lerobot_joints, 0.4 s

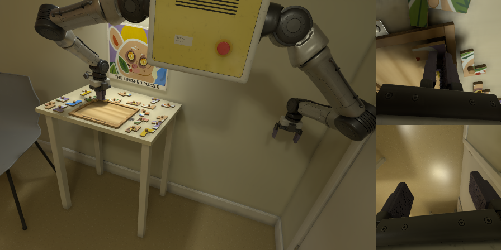R joints -11 54 -15 105 47 -77 21, 325 -442 807, 0 0 -100, 0 -100 0, 94. L joints 11 74 -52 89 71 -51 78, 328 555 800, -1 0 -100, 90 -44 0, 10. Torso joints 447. Base. Camera -719 -86 1340, 87 11 -49, 21 -97 14
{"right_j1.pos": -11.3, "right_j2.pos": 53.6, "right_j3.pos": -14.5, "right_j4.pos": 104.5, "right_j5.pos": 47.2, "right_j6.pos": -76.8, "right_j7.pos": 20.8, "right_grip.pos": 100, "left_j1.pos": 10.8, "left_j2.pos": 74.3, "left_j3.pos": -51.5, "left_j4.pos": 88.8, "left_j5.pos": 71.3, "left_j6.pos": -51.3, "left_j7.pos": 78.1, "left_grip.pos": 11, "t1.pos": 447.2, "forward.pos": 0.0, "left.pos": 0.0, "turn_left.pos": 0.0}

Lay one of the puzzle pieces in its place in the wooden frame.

{"right_j1.pos": -11.2, "right_j2.pos": 53.6, "right_j3.pos": -14.5, "right_j4.pos": 104.5, "right_j5.pos": 47.2, "right_j6.pos": -76.8, "right_j7.pos": 20.8, "right_grip.pos": 100, "left_j1.pos": 10.6, "left_j2.pos": 73.0, "left_j3.pos": -51.7, "left_j4.pos": 87.2, "left_j5.pos": 71.0, "left_j6.pos": -50.7, "left_j7.pos": 76.9, "left_grip.pos": 0, "t1.pos": 447.2, "forward.pos": 0.0, "left.pos": 0.0, "turn_left.pos": 0.0}
